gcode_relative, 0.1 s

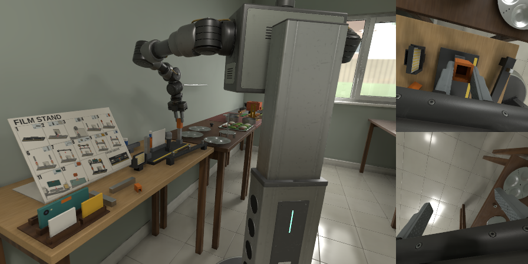R 544 -250 369, 0 0 -100, 0 100 0, 110. L 600 324 167, 25 -17 -95, -55 -83 1, 28. Camera -754 397 417, 96 -14 -23, -13 -99 4

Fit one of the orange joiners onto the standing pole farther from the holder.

T2 G91 G1 X0.0 Y0.1 Z-2.7 A0.0 B0.0 C0.0 S0.0
